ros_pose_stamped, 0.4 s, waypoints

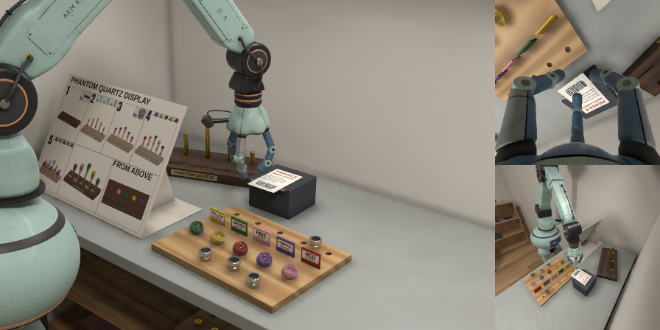R 471 -158 120, 1 0 -100, 94 33 1, 44, tips 0 -30 147, 26 15 146, -26 14 147. Base. Camera -584 -999 683, 72 58 -38, 63 -78 1
pose: {position: {x: 0.4708, y: -0.1577, z: 0.1205}, orientation: {x: 0.577, y: 0.817, z: 0.003, w: 0.003}}
gripper: {position: 0.0436}
thumb: {thumb_x: 0.0000, thumb_y: -0.0303, thumb_z: 0.1467}
index: {index_x: 0.0258, index_y: 0.0146, index_z: 0.1464}
middle: {middle_x: -0.0257, middle_y: 0.0144, middle_z: 0.1466}
base: {forward: 0.0000, left: 0.0000, turn_left: 0.000}

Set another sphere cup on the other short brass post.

pose: {position: {x: 0.3274, y: -0.2078, z: 0.1120}, orientation: {x: 0.577, y: 0.817, z: -0.001, w: 0.001}}
gripper: {position: 0.0434}
thumb: {thumb_x: 0.0000, thumb_y: -0.0302, thumb_z: 0.1462}
index: {index_x: 0.0265, index_y: 0.0148, index_z: 0.1462}
middle: {middle_x: -0.0266, middle_y: 0.0142, middle_z: 0.1466}
base: {forward: 0.0001, left: 0.0000, turn_left: 0.000}
